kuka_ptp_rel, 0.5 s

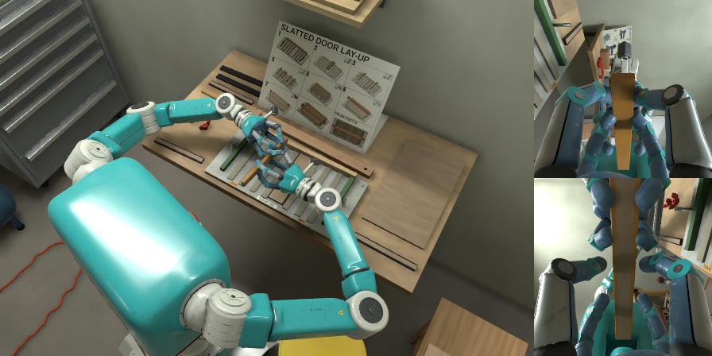R joints 59 51 -54 108 -27 34 -33, 417 -5 985, -13 99 -1, -69 -10 -71, 49, tips 0 -31 123, 31 0 123, 0 31 123, -31 0 123. L joints 52 40 -39 98 -48 41 -19, 479 9 984, 0 -100 0, 70 0 71, 24, tips 0 19 120, 19 0 121, 0 -19 121, -19 0 120. Torso joints 333. Base. Camera -52 -552 2005, 36 41 -84, 73 -69 -3

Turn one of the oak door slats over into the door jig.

R: GRIP(12.6)
R: SET_thumb({thumb_x 0.0, thumb_y 25.5, thumb_z -10.2})
R: SET_index({index_x -32.7, index_y 0.0, index_z -15.4})
R: SET_middle({middle_x 0.0, middle_y -32.5, middle_z -15.5})
R: SET_ring({ring_x 32.5, ring_y 0.0, ring_z -15.2})
L: GRIP(9.8)
